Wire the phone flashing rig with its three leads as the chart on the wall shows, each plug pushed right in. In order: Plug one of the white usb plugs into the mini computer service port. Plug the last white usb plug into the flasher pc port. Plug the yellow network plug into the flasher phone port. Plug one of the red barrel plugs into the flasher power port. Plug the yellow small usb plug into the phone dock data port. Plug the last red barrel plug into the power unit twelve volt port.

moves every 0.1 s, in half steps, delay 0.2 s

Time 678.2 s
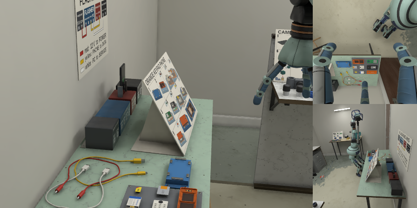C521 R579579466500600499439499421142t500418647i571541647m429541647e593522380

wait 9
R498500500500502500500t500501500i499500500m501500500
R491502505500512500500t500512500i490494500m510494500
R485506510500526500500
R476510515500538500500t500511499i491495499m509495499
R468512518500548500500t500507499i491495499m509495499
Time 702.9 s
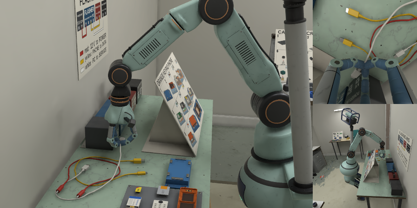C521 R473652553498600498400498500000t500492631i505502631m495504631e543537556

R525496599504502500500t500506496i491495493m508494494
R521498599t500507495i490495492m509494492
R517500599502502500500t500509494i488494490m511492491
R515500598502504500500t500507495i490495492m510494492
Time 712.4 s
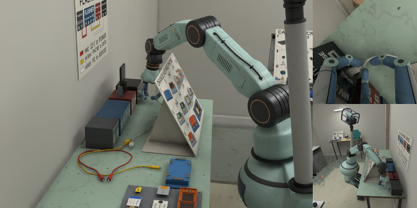C521 R492662690487599505531509405023t500482633i519511633m484510633e544568618

R509460489i498499500
R511444473500496498500
R509440453500494496500i499500500
R507460422499492494500
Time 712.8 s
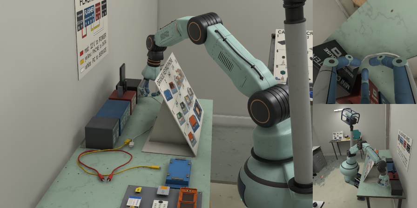C521 R493658689487599506531509405021t500482633i517509633m484510633e545565617

R503486402497490494500
R496502393497492494500
R492512390497496492500
R488516392497500492500
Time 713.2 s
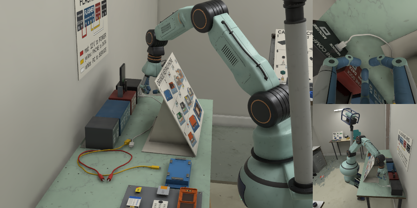C521 R495649674490599505536508407021t500482633i516509633m484510633e547552605

R488516392497502492500
R494518395497502492500
R502524394497502494500
R512528397496506496500
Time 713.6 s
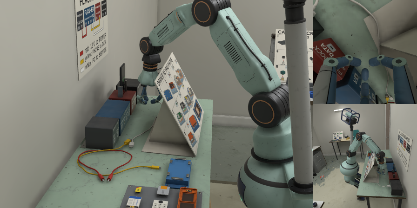C521 R493653647497600503537504407021t500482633i516509633m484510633e546544593

R515528399496514498500
R506522408496526500500
R492514415496540502500
R476508427498548504500
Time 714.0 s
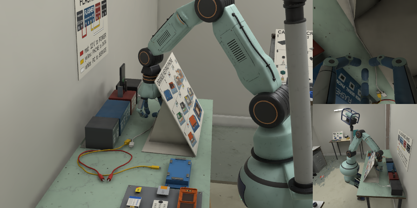C521 R496658627499600502532502405021t500482633i516509633m484510633e547539583

R469506436498550504500
R468508446498548504500
R469514456498542502500
R475526469498532502500
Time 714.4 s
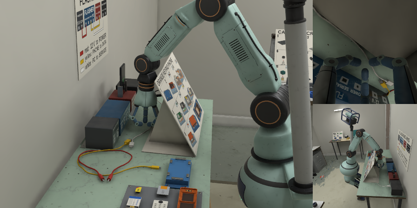C521 R492660611498600501500501400021t500482633i516509633m484510633e547537576

R482534480498524502500
R491530489498512502500
R496522496
R500512498
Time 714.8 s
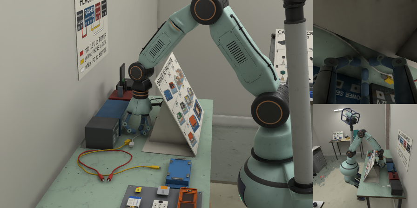C521 R487665603498600501474500403021t500482633i516509633m484510633e543540575

hold
R500506500500500500500
hold
Rt500504500i497498501m504497500
hold
Rt500504501i497498501
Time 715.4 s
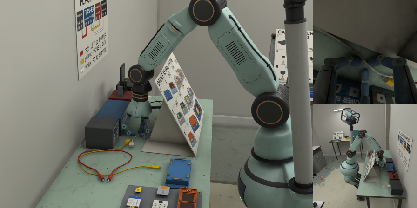C521 R486668603497600501472500404020t500482632i516509632m484509632e541541575

Rt500503501i497498501m504498500
Rt500503501i497499502m504498501
Rt500503501
Rt500504501i497498501m504498501
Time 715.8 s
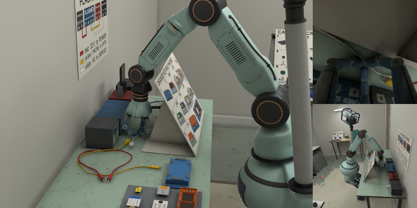C521 R486668602497600501472500404011t500487632i512507631m488507632e541541575

Rt500504501i496498501m504498501
Rt500504500m504498500
Rt500501500i496497500m505497500
Rt500500499i500499500
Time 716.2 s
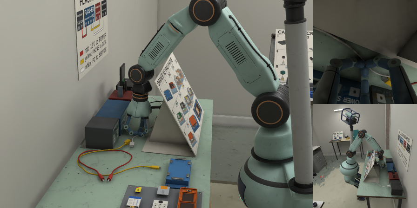C521 R486667603497600501472500404002t500491633i509505632m493504633e541541575

Rt500504497i495497496m505497496
Rt500511493i487493490m513493489
Rt500516488i480489482m519489481
Rt500516487i479489480m521489479
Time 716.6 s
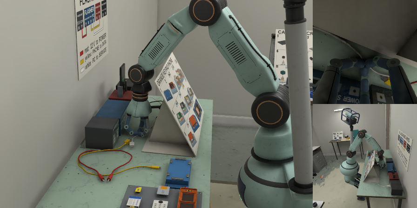C521 R486667602497600501472500404001t500491633i509504633m494503633e541541575

hold
Rt500515488i479488481
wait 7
R502504502
R507498511500494498500
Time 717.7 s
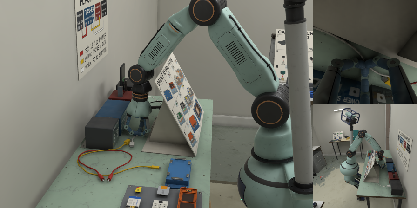C521 R486667602497600501472500404000t500493632i508504632m494503632e541541575

R513492524500488496500
R516488540498488496500
R514488550498492496500m521488479
R511498542500496496500
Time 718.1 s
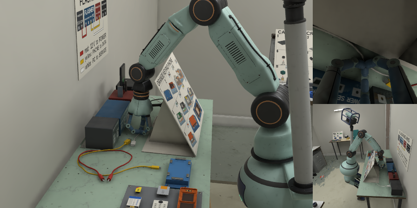C521 R488666606498600500477500403000t500493632i508504632m494503633e542541576

R507508527
R503508512t500516487i478488480
R500502504500498500500m521488478
hold
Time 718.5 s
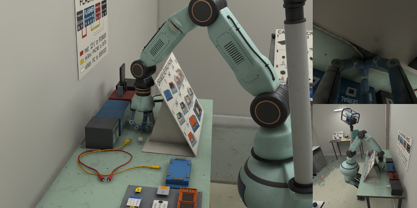C521 R490666614500600500480500402000t500493632i508504632m494503633e542542580

Ri478488479
Ri479488480
Rt500509492i485492487m513492486
Rt500496498i498499496m500500495
Rt500488501i507504500m491506499
Rt500488500i508506500m489507499
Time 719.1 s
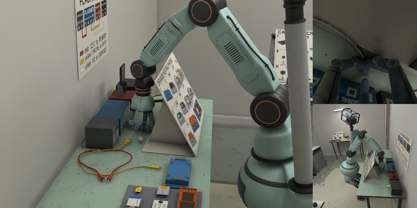C521 R490666614500600500481500402000t500493633i508504633m494503633e542542580

Rt500489502i508506502m490507502
Rt500497500i504503501m495503501
hold
hold
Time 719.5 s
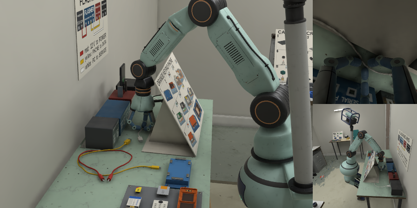C521 R490666614500600500481500402019t500481633i515509632m485509632e542542580

Rt500501500
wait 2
R500496500
R500480498
R502460496500498500500
R505442491502490500500
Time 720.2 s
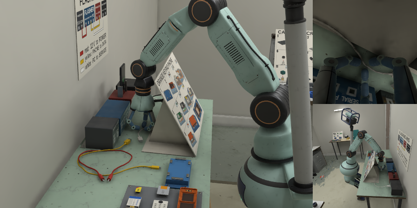C521 R490666614500600500481500402021t500482633i516509633m484510632e542542580

R506434481502480500500
R504450462500464500500
R496472447500452500500
R480484443500450498500
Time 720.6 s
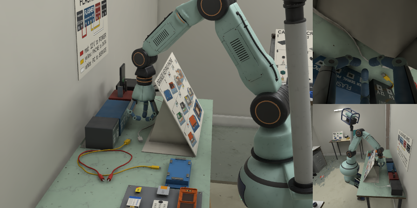C521 R491655612500600501488501401021t500482633i516509633m484510632e548536576

R470488446502454498500
R467494454500462500500
R472498461500468500500
R481512474500480498500
